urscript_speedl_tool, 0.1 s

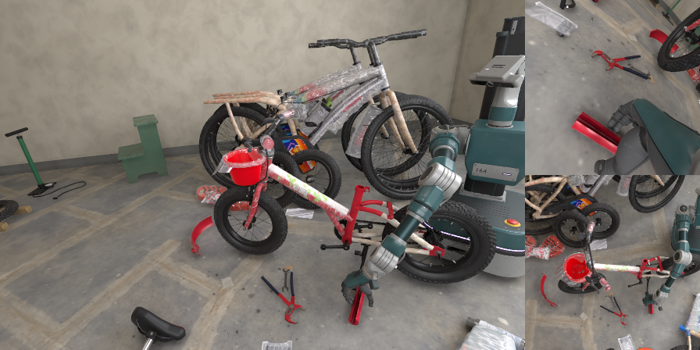R 279 870 760, 14 99 -9, -87 16 46, 56, tips 15 1 124, 21 73 125, 4 71 125, -12 94 121, -28 94 108. Camera 918, -4 40 92, 100 9 0

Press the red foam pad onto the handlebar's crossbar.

speedl(in_tool([-0.002, -0.010, 0.016, 0.00, 0.00, 0.00]), a=5)
rq_move(107)
set_thumb([0.000, 0.000, 0.000])
set_index([0.000, 0.000, 0.000])
set_middle([0.000, 0.000, 0.000])
set_ring([0.000, 0.000, 0.000])
set_little([0.000, 0.000, 0.000])
